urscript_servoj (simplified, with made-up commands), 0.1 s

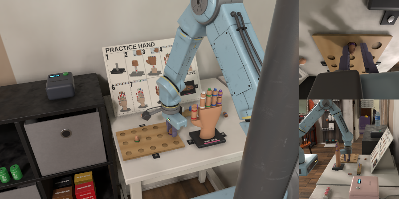R joints -7 37 6 120 -17 26 92, 486 89 26, 0 0 -100, -97 -23 0, 24. Torso joints 472. Base. Camera -216 359 608, 83 -23 -51, -28 -96 -3
servoj([-0.1201, 0.6540, 0.1110, 2.1015, -0.2916, 0.4521, 1.5992])
rq_move(171)
set_torso([0.472])
set_base([0.000, 0.000, 0.0000])

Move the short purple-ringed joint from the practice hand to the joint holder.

servoj([-0.1198, 0.6557, 0.1118, 2.0935, -0.2921, 0.4592, 1.5958])
